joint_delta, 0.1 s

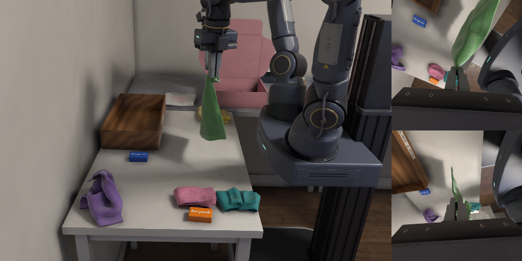R joints 41 13 69 110 -14 65 129, 364 -93 1050, 3 34 -94, -100 10 0, 4. L joints -19 10 15 100 -18 80 -29, 362 99 1082, 1 -3 -100, -92 -39 0, 4. Torso joints 480. Base. Camera 440 1113 1371, -3 -91 -42, -100 2 3

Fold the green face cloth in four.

R470490501498477542521502 L505490510529498488415496
